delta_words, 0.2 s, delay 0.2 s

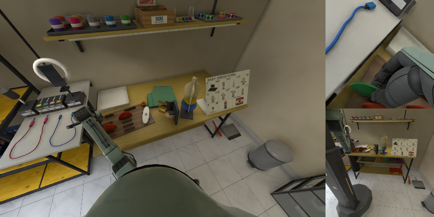R -467 670 437, 3 100 -6, -44 7 89, 2, tips 19 45 150, 31 66 151, 8 66 151, -14 48 80. Base. Head -11 48. Camera 1543, 0 74 67, 100 0 0

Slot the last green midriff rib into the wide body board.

R right 1 up 36 near 1 tipaway 5 tipleft 2 close 2t504533484i497485493m499485491r500500496 B500500500
